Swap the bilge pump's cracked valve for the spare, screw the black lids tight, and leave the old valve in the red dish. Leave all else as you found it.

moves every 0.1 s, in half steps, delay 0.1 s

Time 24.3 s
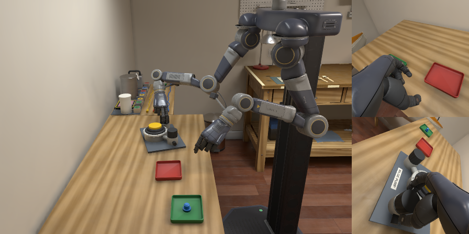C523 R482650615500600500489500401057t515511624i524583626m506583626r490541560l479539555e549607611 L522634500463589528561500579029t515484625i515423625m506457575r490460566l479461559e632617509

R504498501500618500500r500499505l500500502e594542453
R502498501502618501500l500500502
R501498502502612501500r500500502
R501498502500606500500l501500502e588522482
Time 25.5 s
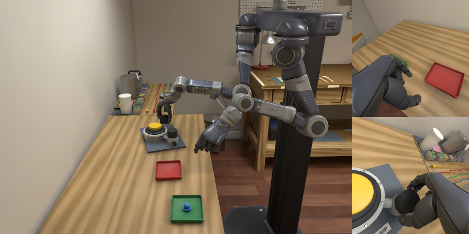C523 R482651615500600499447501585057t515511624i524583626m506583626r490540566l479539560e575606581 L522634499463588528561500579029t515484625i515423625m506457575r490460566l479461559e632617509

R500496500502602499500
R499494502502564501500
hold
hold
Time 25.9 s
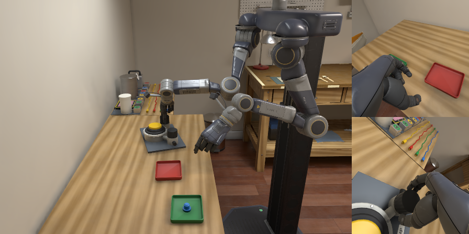C523 R482650615500600500493500600057t515511624i524583626m506583626r490540566l479539560e563599578 L522634499463588528561500579029t515484625i515423625m506457575r490460566l479461559e632617509

hold
hold
Rt500504500i500496500m500495500
R499502502t500505500i500495500
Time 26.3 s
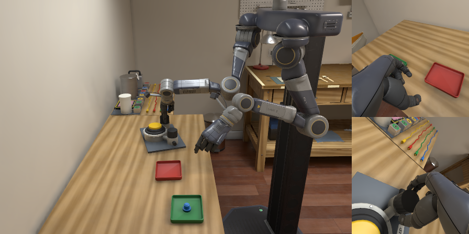C523 R482650615500600500493500600055t515511624i524582626m506582626r490540566l479539560e563599578 L522634500463588528561500579029t515484625i515423625m506457575r490460566l479461559e632617509

R501500502500498500500t500505500m500494500
R504500501500492500500t500504500i500495500m500494500
R502500501500478500500t500499500i500494500m500494500e519508499
R502500501500458500500i500494500m500500499
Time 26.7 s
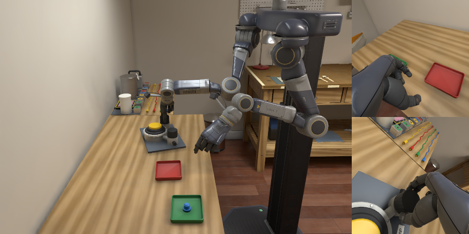C523 R482650615500600500488500599047t516515625i524577626m506576626r490540566l479539560e564599578 L522634500463588528561500579029t515484625i515423625m506457575r490460566l479461559e632617509

R502500501498432499500t500508499i500497499m500496498r500500499l500500499
R502500499498410499500t500519497i499494498m500492497r500500497l501500497
R502498499500398500500t501524495i499489497m500488496
R502498501500392500500i499487498r500500497l501501497
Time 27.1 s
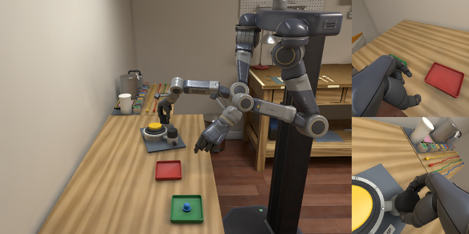C523 R482650615501600500430500571044t516517624i524576625m506576625r490540564l479539557e578609585 L522634500463588528561500579029t515484625i515423625m506457575r490460566l479461559e632617509

R502498501499392502500t501521496m500487497r500500497
R502498501499396502500r500500497l500500498
R500496500500398500500m500488497r500500497l500500498
R502498499498398499500
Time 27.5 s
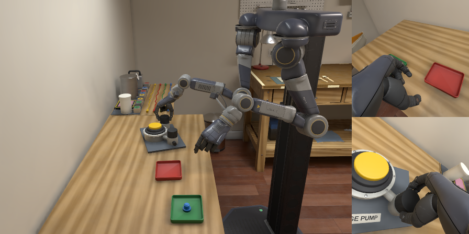C523 R482650616500600501400500500043t516517624i524575625m506575625r490540560l479540554e580617599 L522634500463588528561500579029t515484625i515423625m506457575r490460566l479461559e632617509

R504500499498398499500r500501497l500501498
R504500499498394499500
R504498499498388499500
R504498499498384499500r500501498l500501498
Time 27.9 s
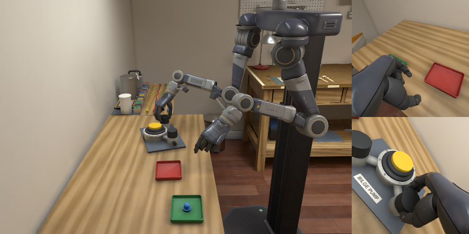C523 R482650615500600501430500429043t515517624i524575625m506575625r490541558l479541552e565615605 L522634500463588528561500579029t515484625i515423625m506457575r490460566l479461559e632617509

R504498499498382499500
R504498499500380500500e402450542
R504498499500380500500t503522496i498489498r499502499
R504498499500382500500
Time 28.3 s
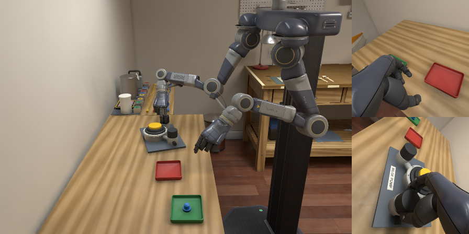C523 R482650615500600500513500401043t515516624i524575625m506574625r490542556l478541551e544605614 L522634500463588528561500579029t515484625i515423625m506457575r490460566l479461559e632617509

R504498501500384500500
R504498501500398500500
R504498501500420500500
R503498503500456500500
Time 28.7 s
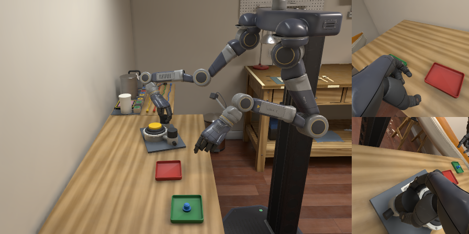C523 R482650615500600500573500432044t516516624i523575625m506574625r490543556l478542551e534596619 L522634500463588528561500579029t515484625i515423625m506457575r490460566l479461559e632617509

R503498503498486499500
hold
hold
R504498501500500500500
hold
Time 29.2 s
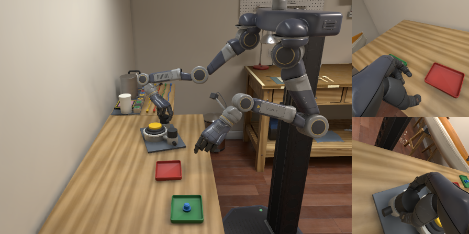C523 R482650615501600500582499442044t515516624i523575625m506574625r490543556l478542551e531592620 L522634500463588528561500579029t515484625i515423625m506457575r490460566l479461559e632617509

hold
hold
Rt502519496i500491498m500491497
R504498501499506502500t501508499i500496499m500496499
R504498501499518502500t500499500i500501500m500501500
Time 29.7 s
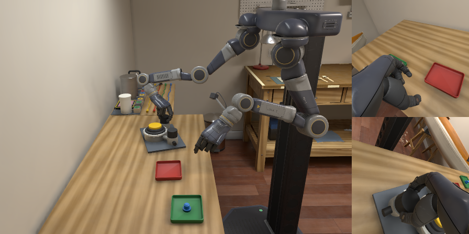C523 R482650615500600500581500442044t515516624i524575625m506575625r490543556l478542551e532593620 L522634500463588528561500579029t515484625i515423625m506457575r490460566l479461559e632617509

R502498501500534500500t500498500i499502500m500502500
R502498501500558500500t501497500i499503500m500503500
R502498501500582500500t501497500i500504500m500503500
R501500498500602500500t500496500i500505500m500505500r500498504l500499503
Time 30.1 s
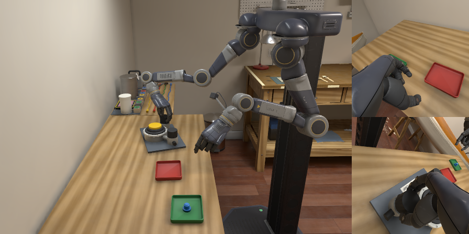C523 R482650616500600500551500414051t515512624i523579625m506579625r490543556l478542551e537599619 L522634500463588528561500579029t515484625i515423625m506457575r490460566l479461559e632617509

R502500499500614500500t500498500
R504500501500618500500i500502500r500498507l501498506e579554453
R504500501500618500500l501499503
R502498501500618500500i501500500r500500504l500500503
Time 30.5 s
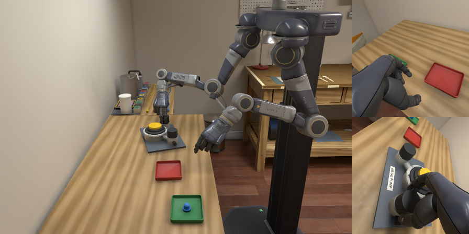C523 R482650615500600500466500406057t515510624i523582625m506583625r490540563l479539556e554611610 L522634500463589528561500579029t515484625i515423625m506457575r490460566l479461559e632617509

R501498502502618501500r500500502l500500502
R501498502502610501500r500500502e597530479
R502498501499602502500r500500502l501500502
R500498500500600500500t500501500
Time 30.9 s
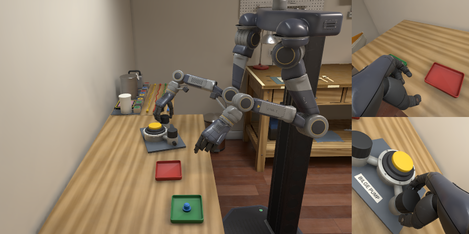C523 R482650616500600500407500462057t515510624i524582625m506583625r490540565l478539558e575618605 L522634500463588528561500579029t515484625i515423625m506457575r490460566l479461559e632617509

R500498500500598500500e546504482
R501498498499598502500
R501500498500600500500e505480443
R501500498500604500500
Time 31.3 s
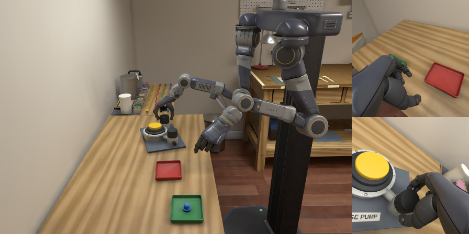C523 R482650616500600500406500535056t515511624i524582625m506583625r490541566l479540559e582617599 L522634500463588528561500579029t515484625i515423625m506457575r490460566l479461559e632617509

R501500496501610498500
R503500497501616498500
R502500499501614498500
R500498500501604498500
